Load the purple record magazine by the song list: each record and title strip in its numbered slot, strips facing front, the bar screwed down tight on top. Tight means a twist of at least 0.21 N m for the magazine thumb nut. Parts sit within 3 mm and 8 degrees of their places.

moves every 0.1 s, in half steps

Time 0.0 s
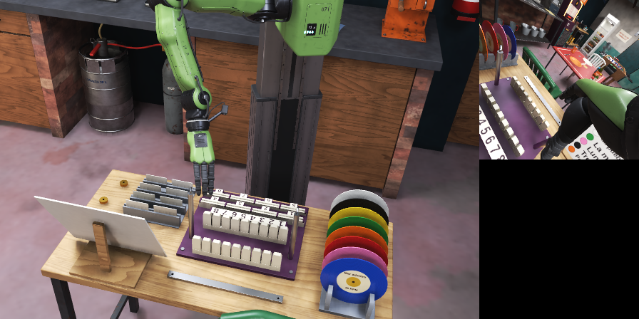C537 R482731532500600500518500402096t515488623i521606624m504606625r487607622e454622589

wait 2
Ri501500500r500489501
Ri502500500m501500500r500458494
Rm502500500r502436467
Rm502500500r503448447
Ri501500500r502476456
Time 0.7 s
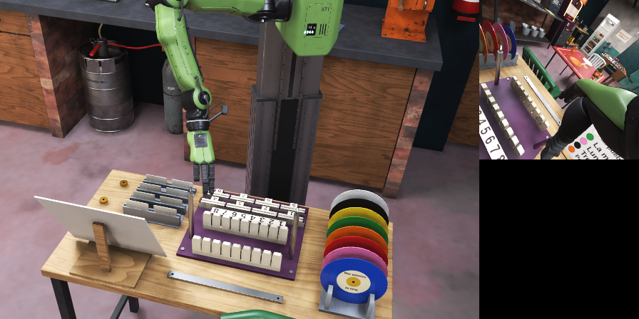C537 R482731532500600500518500402096t515488623i523606624m506606625r489544592e454622589

Rr501496478
Rr500499493
Rt500501500i500499500m500499500r500500495
R491504505498504499500t500509501i500488501m500491500
R476510509496510498500t500511501i500485501m500488500
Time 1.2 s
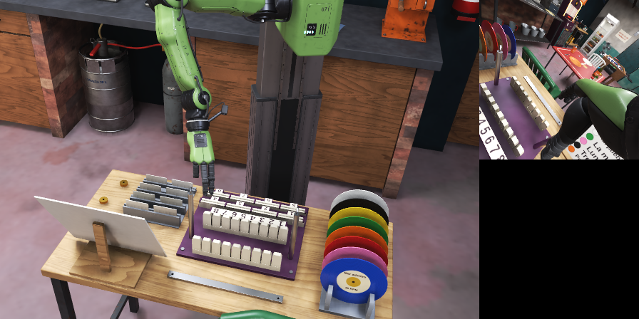C537 R481732533500600500517500401096t515490623i524602625m506604625r490540567e453623590

R458518518495518496500t500515501i500487500m500488500
R442526526494524495500t500512500i500489500m500488500
R428534535491530496500t500513500i500488500m500488500
R421542547489538495500t500514500i500487500m500488500
R420552557489542495500t500513500i500488500m500488500
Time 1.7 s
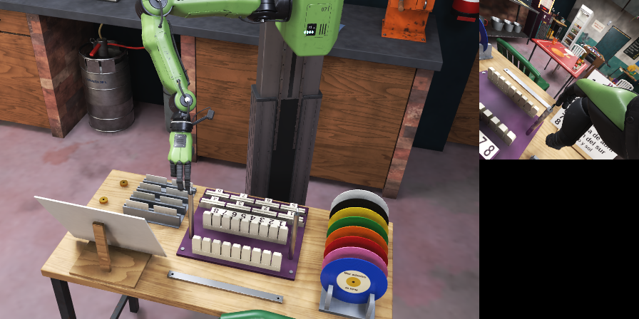C537 R465740540504600492491492401056t515511624i524580625m506584625r490540566e440638609

R422560563490544498500t500511500i500488500m500488500
R432562561494542499500t500509500i500488500m500488500
R446558554496538500500t500509500i500488500m500488500
R461548541499532502500t500509500i500495500m500488500
R470538530501526503500t500510500i500495500m500495500
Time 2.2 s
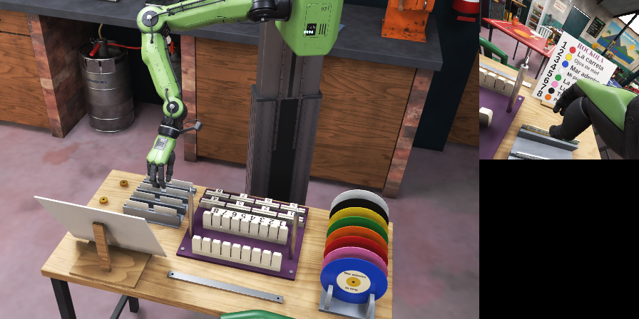C537 R448755555501599485456487411023t515526624i524563626m506566626r490540566e436664636

R483524518501516503500t500504500m500495500
R492510507499508502500t500504500
Rt500503499i500497499m500496499r500500499
R501498498500500500500t501510497i499495498m500494498r500500497
Rt500501500i500501500m501500500r501500500
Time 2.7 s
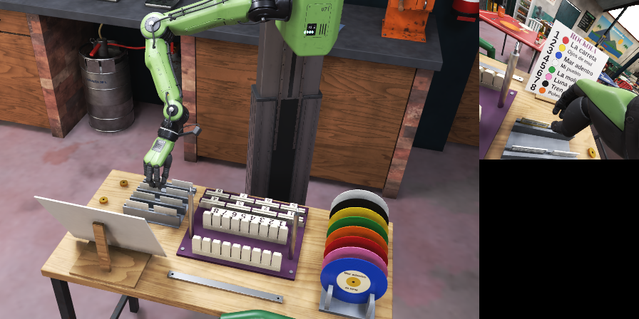C537 R445758557499599485450487415012t515533624i524559625m506560625r490540566e437669640

R502500501i500502501r500500501
Rm500503501
B500500499
B500500493
B500500482
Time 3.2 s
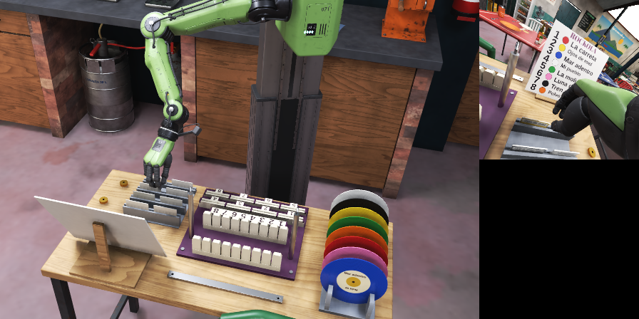C537 R445758558499599486449487415012t515533624i523561626m506561625r490540566e437669641

B500500470
B499500458
R496500503 B499500448
B499500440
B499500433
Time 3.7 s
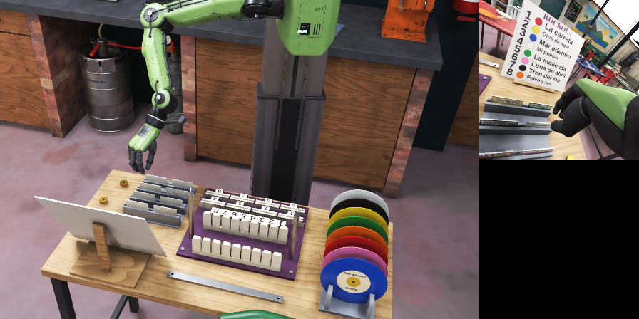C537 R428758578496599486436487424012t515533624i523561626m506561625r490540566e435669662

B499500428
B499500424
B499500422
B499500422
B499500425
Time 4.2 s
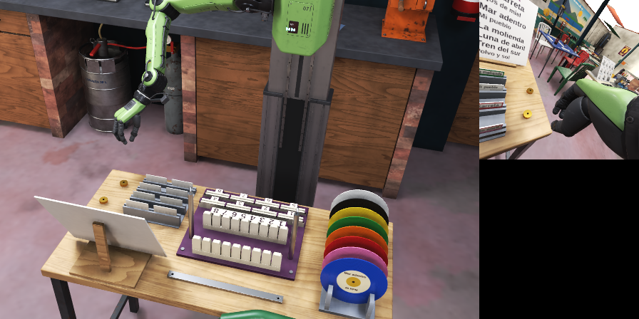C537 R408758619493599488417487446012t515533624i523561626m506561625r490540566e438669697

B499500428
B499500434
B499500442
B499500451
B499500461
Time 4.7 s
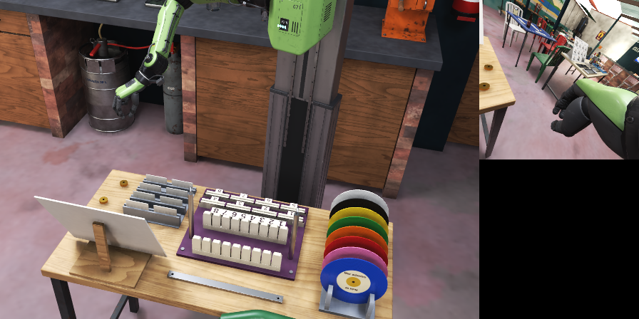C537 R402758655490599490407487467012t515533624i523561626m506561625r490540566e449669724

R501498498 B500500472
B500500484
R502500496 B498500496
B490500505
B478500513
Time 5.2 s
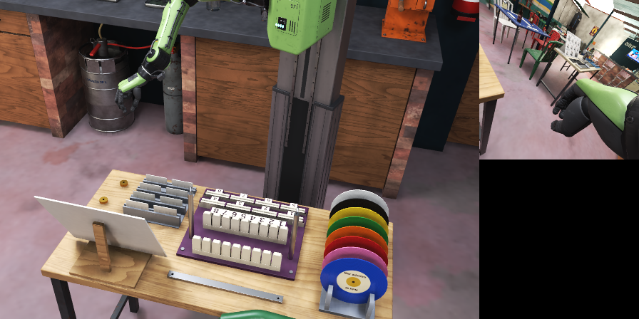C537 R402758664489599490405487472012t515533624i523561626m506561625r490540566e453669731

B466499519
B455499525
R504496502 B446499529
B440498532
B437498535
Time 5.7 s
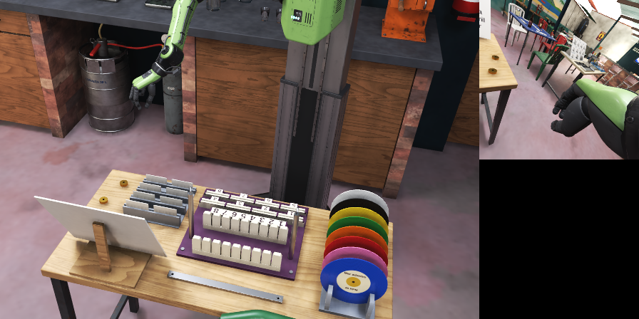C537 R414758670490599489408487464012t515533624i523561626m506561625r490540566e460669742

B437498533
B440498532
B445498530
B453499525
B463499519
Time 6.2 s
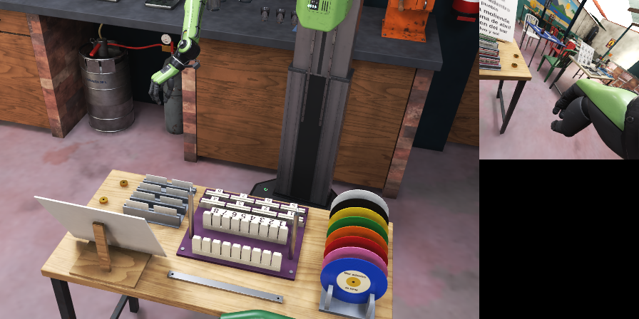C537 R432758682491599488413486452012t515533624i523561626m506561625r490540566e467669758

B474500513
R497502496 B487500506
B499500506
B508500515
B513500529
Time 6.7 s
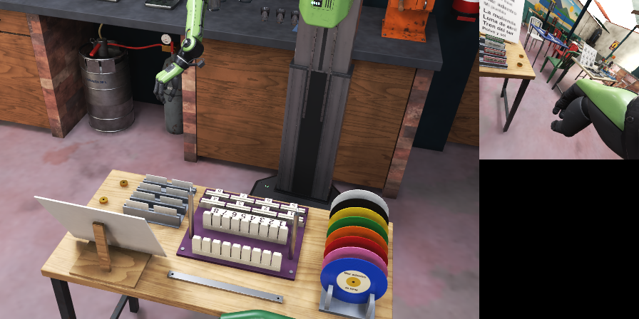C537 R435758681492599487415487448012t515533624i523561626m506561625r490540566e468669758

B518500542
R502500496 B523501554
B527501563
R502500496 B530502570
B532502574
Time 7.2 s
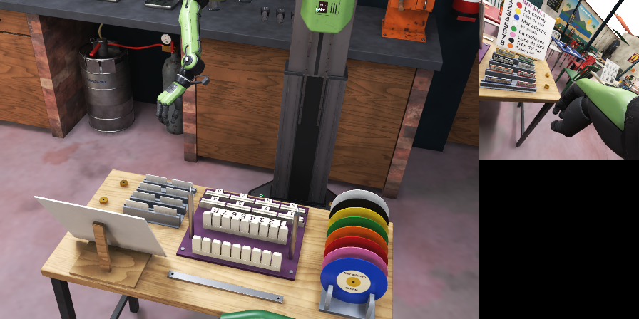C537 R444758639495599486428487432012t515533624i523561626m506561625r490540566e461669722

B534502576
B533502575
R503498499 B532502574
B530502569
B527502560
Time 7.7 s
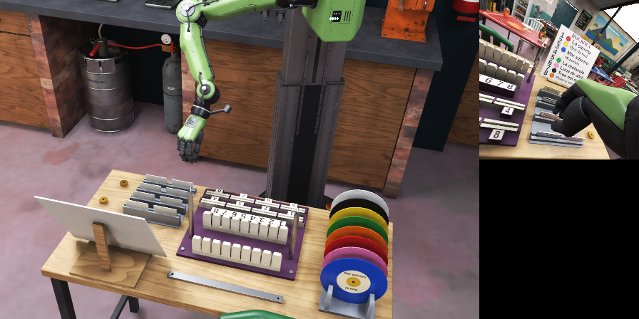C537 R467758591498599485447487416012t515533624i523561626m506561625r490540566e463669670

B522501550
B517501538
R497498505 B511501526
B505501512
R498500504
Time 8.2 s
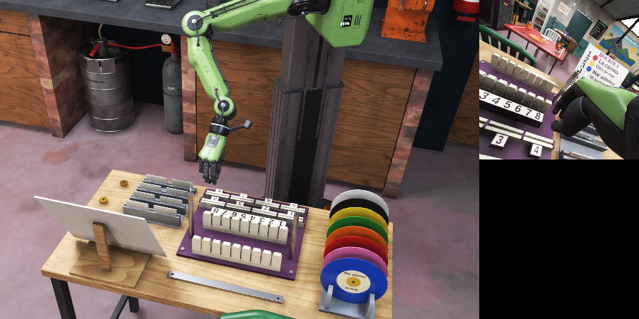C537 R487758565500599486460487409012t515533624i523561626m506561625r490540566e469669647

hold
hold
hold
hold
R489508508504498502500 B500500500
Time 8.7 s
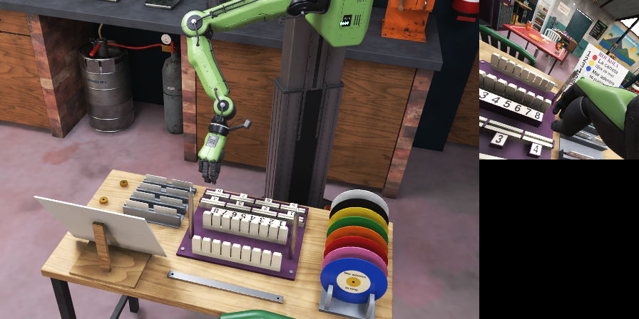C537 R486758565500599486460487409012t515533624i523561626m506561625r490540566e469669648

R475516519506496501500
R463524527509494500500
R453530533513492501500
R444536544514490502500
R435538553517488501500
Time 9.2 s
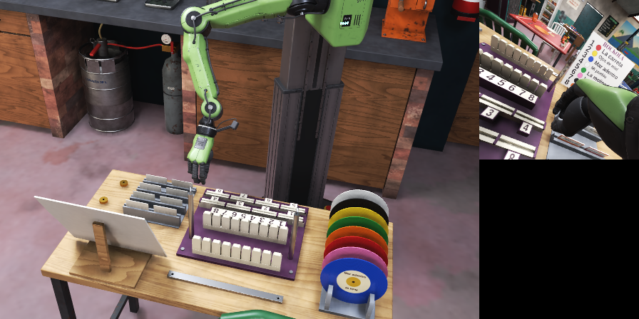C537 R475765574500600495466495406012t515533624i523561626m506561625r490540566e467665647

R431536558515488501500
R433534557513488501500
R444532553508490502500
R455528543504492500500
R476524524497494501500
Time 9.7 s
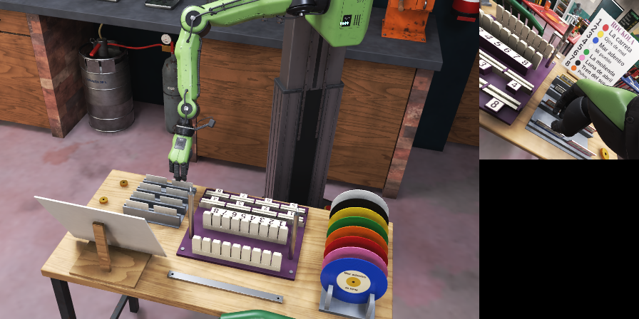C537 R459775588499600504476504403012t515533624i523561626m506561625r490540566e467666652

R495522506493498501500
R504516500
hold
hold
hold
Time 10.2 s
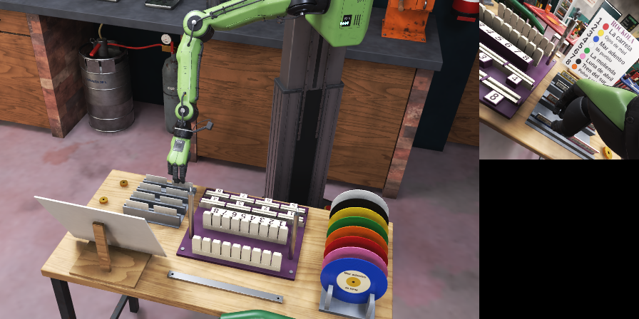C537 R459778589499600501477501403012t515533624i523561626m506561625r490540566e469672656

R497506501497500501500
R496514503
R497522505495500502500
R499524502495500502500
R500522500495500502500
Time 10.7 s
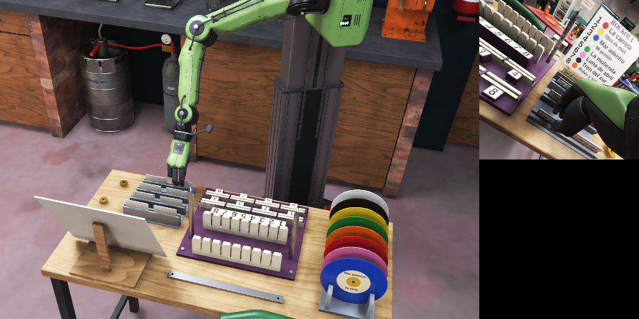C537 R458782589498600498477498403012t515533624i523561626m506561625r490540566e472678660

R500516500
R503508499
hold
hold
R500500500
Rt500505500i500495500m500496500
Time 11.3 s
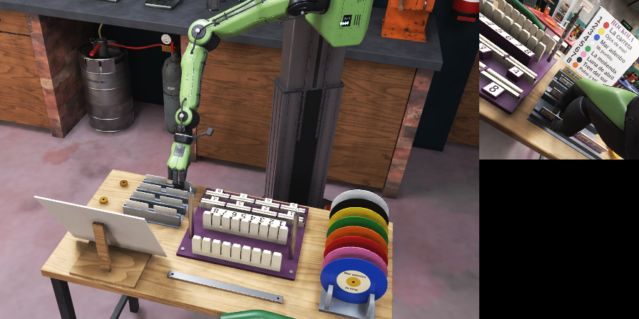C537 R458784589497600497477496403012t515533624i523560626m506561625r490540566e473681661

Ri500494500m500495500
Rt500505500i500494500m500495500
Rt500505500i500494500m500495500
R500496500t500505500i500495500m500495500
R498482499503500499500i500497499m500497500
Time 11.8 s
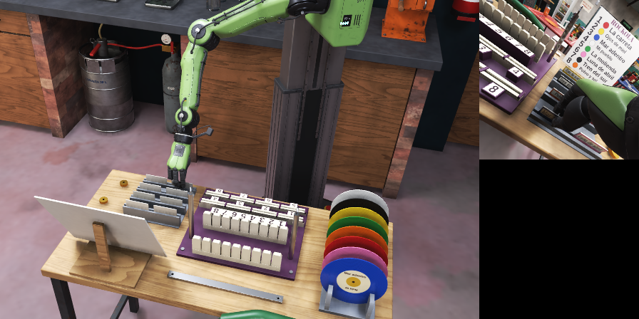C537 R458784589498600497477496403000t515539625i524553627m506554626r490540566e473681661

R502466496507500499500t500507497i499496498m500498498r500500499
R522464486t501513494i498493496m500495496r500500497
R547468471t502519492i498494497m499493495
R575474458496500503500t503518493r500500497
R596478446489498504500i498492497m499492497r500500497
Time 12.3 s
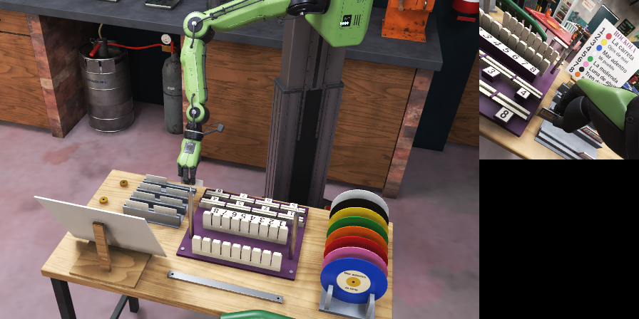C537 R470775582496600498477497403000t515541624i523552626m506553625r490540563e469673656

R608482440488498503500
R613484438485500504500r500500497
R609488441488500503500
R602490442490500502500i498491496r500501497
R588494449493500501500
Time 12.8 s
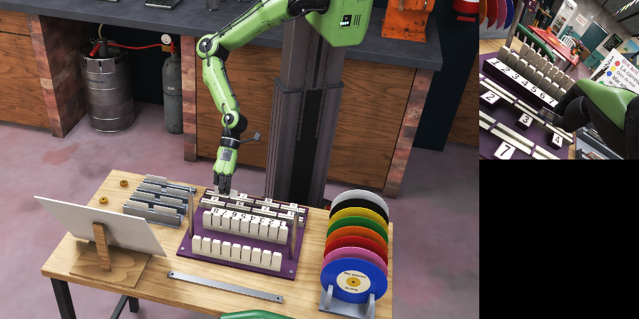C537 R496772567494599488477486404000t515540624i524552626m506553625r490541559e481694659

R569500457
R543512474r500501498
R519522489501498498500
R505516498
hold
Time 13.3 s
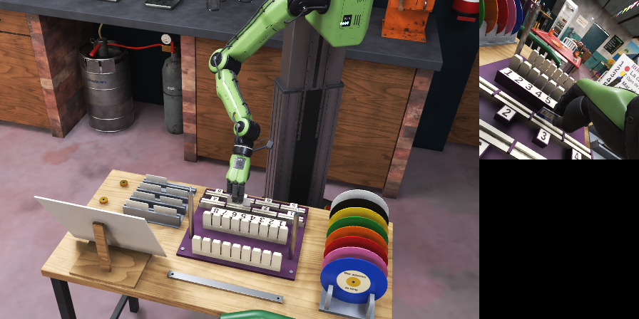C537 R507775561494599486478486404000t515540624i524552625m506553625r490542556e492705657

R500500500
hold
R500500500500502500500
R497504501501504498500
R497508501503508499500
R500512500505510498500
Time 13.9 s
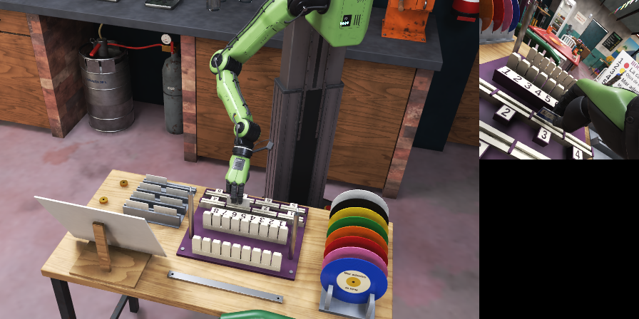C537 R506776561495599488475487404000t515540624i524552625m506553625r490542556e492706657

R502512501503508499500
R502510501503504499500
R500510500
R500512500
R500512500501502498500
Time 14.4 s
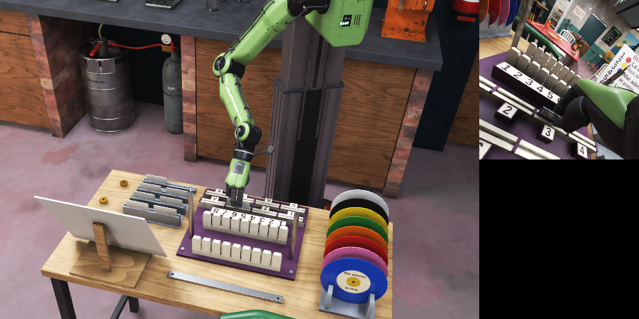C537 R506779561495599490471489405000t515540624i524552625m506553625r490542556e495709656

R500508500
R500502500500500500500
hold
hold
Rt502512496i498494498m500494497r500501500
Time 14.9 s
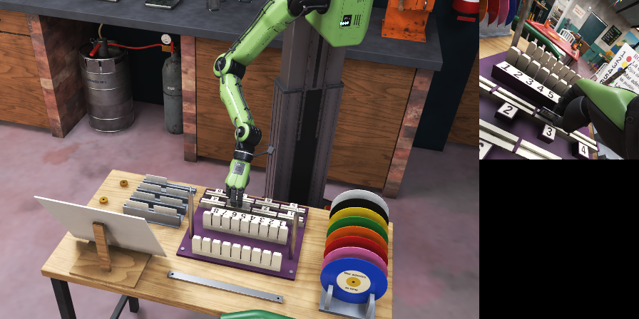C537 R506780561495599490471489405000t515540624i524552625m506553625r490542556e496709656

Rt501504499i500498499m500498499r500501500
Rt500499500i500501500m500501500r500499500
Rt500498500i500502500m500503500r500499500
Rt500497500i500503500m500504500
Rt500496500i500506500m500505500
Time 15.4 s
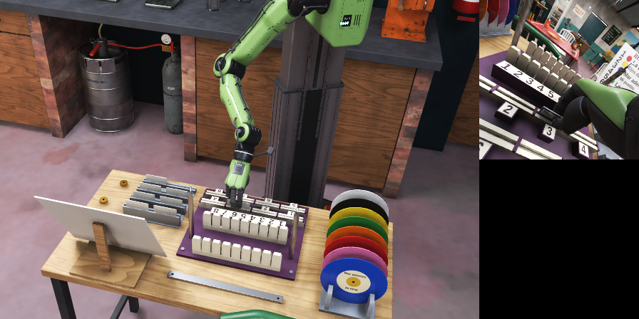C537 R506780561495599491471490405003t515537624i524554626m506557625r490542556e496709656

Rt500494500i500507500m500505500r500499505
Rt500496500
Rr500499505
Rr500499505
Rr500499505
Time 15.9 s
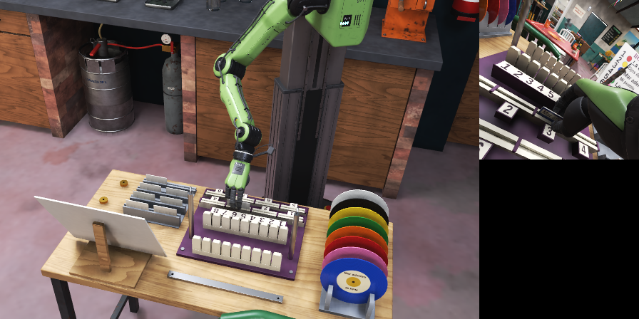C537 R506780561495599490471490405013t515533624i524561626m506561625r490540563e496709656

hold
R500494500
R502480501
R496466503497500501500
R478464509496498500500
